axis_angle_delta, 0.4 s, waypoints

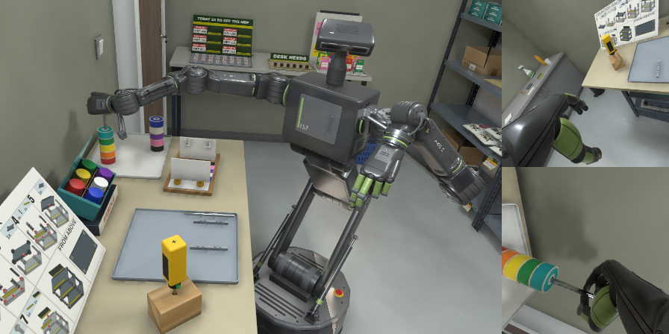R 528 -633 1063, -61 -67 -42, 73 -68 1, 0, tips 18 35 106, 19 55 108, 7 45 63, -10 43 56, -21 40 53. L 449 332 1123, 1 -1 -100, -100 0 -1, 74, tips 15 -2 124, 24 -91 125, 7 -91 125, -10 -40 66, -21 -39 59. Base. Camera 1289 573 1652, -71 -50 -50, -62 78 9

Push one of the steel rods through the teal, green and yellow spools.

right position: 0.0 0.0 -1.1; thumb: 0.0 0.6 -0.2; index: 0.1 -0.6 -0.3; middle: 0.0 0.0 0.0; ring: 0.0 0.0 0.0; little: 0.1 0.0 0.0
left position: 0.0 0.0 0.0; gripper: 7.4; thumb: 0.0 0.0 0.0; index: 0.0 0.0 0.0; middle: 0.0 -0.1 0.0; ring: 0.0 0.0 0.0; little: 0.0 0.0 0.1
base: 0.0 0.0 0.0
